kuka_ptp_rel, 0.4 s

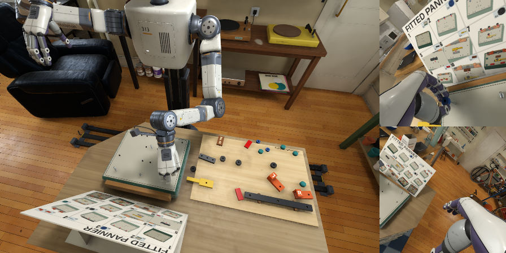R joints 114 69 -68 128 -87 101 -122, 408 -266 450, 0 0 -100, 100 0 0, 96, tips 15 -12 123, 21 106 124, 4 106 125, -13 107 122, -28 104 102. L joints 36 13 -29 95 1 -94 45, 635 160 123, 4 -1 -100, -94 -34 -4, 11, tips 14 -33 124, 24 -59 125, 6 -59 125, -10 -42 56, -22 -42 51. Torso joints 783. Base. Camera 889 313 772, -61 -14 -78, -21 98 -1

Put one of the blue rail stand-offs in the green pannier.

R: PTP_REL {A1 -0.11, A2 0.16, A3 -0.03, A4 -0.08, A5 -0.07, A6 -0.13, A7 -0.22}
L: PTP_REL {A1 0.22, A2 -0.39, A3 -0.23, A4 -0.66, A5 -0.27, A6 0.25, A7 0.12}
L: GRIP(0.0)
